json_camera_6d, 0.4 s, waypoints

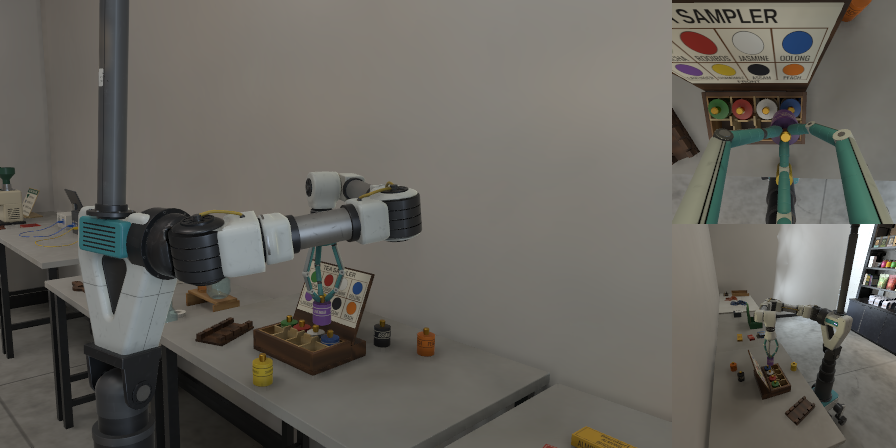R -37 192 1517, 0 99 16, 24 16 -96, 11, tips 0 -9 198, 11 6 199, -12 7 199. Base. Camera 610, 1 -99 -16
{"arm": {"position": [-0.037, 0.192, 1.517], "rotation": [0.970, -0.036, 0.239, 0.242, 0.158, -0.957], "gripper": 0.011, "thumb": [0.000, -0.009, 0.198], "index": [0.011, 0.006, 0.199], "middle": [-0.012, 0.007, 0.199]}, "base": [0.000, 0.000, 0.000]}

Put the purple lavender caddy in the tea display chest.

{"arm": {"position": [-0.136, 0.181, 1.574], "rotation": [0.970, -0.027, 0.240, 0.241, 0.162, -0.957], "gripper": 0.000, "thumb": [0.000, 0.005, 0.193], "index": [-0.009, -0.005, 0.190], "middle": [0.010, -0.005, 0.190]}, "base": [0.000, 0.000, 0.000]}
